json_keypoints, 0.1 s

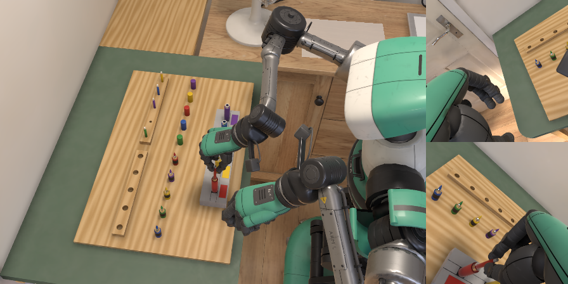R 487 48 143, 5 -3 -100, 100 1 5, 0, tips 15 35 125, 16 52 126, 6 44 66, -10 41 59, -21 41 54. L 381 249 279, 0 -1 -100, -99 -15 1, 42, tips 15 -18 124, 23 -75 125, 6 -75 125, -10 -40 66, -21 -39 59. Base. Camera 387 698 1121, 9 -59 -80, -99 -15 0
{"right": {"points": [480.8, 51.8, 262.5, 476.6, 47.6, 142.3, 496.6, 47.8, 143.2], "thumb": [15.3, 34.6, 125.2], "index": [16.4, 52.3, 125.8], "middle": [6.3, 44.4, 66.4], "ring": [-10.4, 41.5, 59.5], "little": [-21.5, 40.9, 53.7]}, "left": {"points": [381.2, 249.7, 399.5, 350.1, 244.0, 279.7, 411.2, 253.1, 279.3], "thumb": [15.1, -18.1, 124.3], "index": [23.4, -74.8, 125.5], "middle": [6.3, -75.0, 125.2], "ring": [-10.3, -40.3, 66.3], "little": [-21.3, -39.5, 59.1]}, "base": [0.0, 0.0, 0.000]}

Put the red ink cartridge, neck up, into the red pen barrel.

{"right": {"points": [481.0, 51.9, 263.1, 476.7, 47.7, 142.9, 496.8, 47.9, 143.8], "thumb": [15.3, 33.6, 125.2], "index": [16.5, 53.1, 125.7], "middle": [6.3, 44.5, 66.4], "ring": [-10.6, 41.8, 59.2], "little": [-21.0, 40.2, 54.4]}, "left": {"points": [381.2, 249.7, 399.5, 350.1, 243.9, 279.7, 411.3, 253.0, 279.3], "thumb": [15.2, -17.3, 123.9], "index": [23.4, -74.9, 125.4], "middle": [6.2, -75.0, 125.1], "ring": [-10.3, -40.3, 66.4], "little": [-21.0, -39.5, 59.1]}}
